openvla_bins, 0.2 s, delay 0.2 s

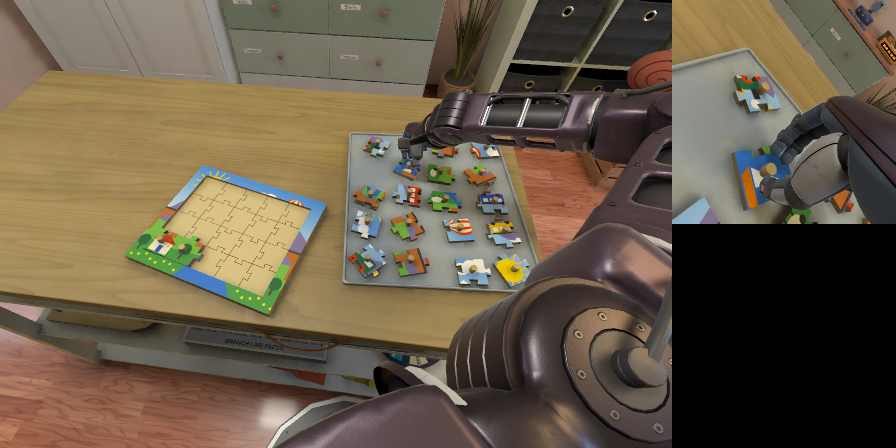R 159 -137 702, 0 57 82, -16 -81 57, 20, tips 13 22 104, 20 55 105, 6 55 106, -8 34 56, -18 32 50. Base. Head -34 55. Camera 534, 0 -57 -82

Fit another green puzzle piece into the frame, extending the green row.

128 128 129 128 128 128 22 128 131 128 128 126 128 128 127 128 128 128 128 128 128 128 128 128 128 128 128
